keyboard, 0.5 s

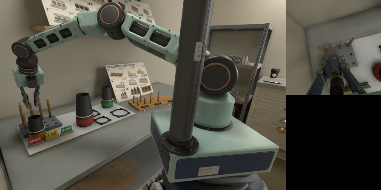R -516 294 677, -29 91 28, 69 0 72, 21. Camera 445, 1 33 95, 100 -4 0

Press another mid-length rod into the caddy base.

> a7 f18 w5 e1
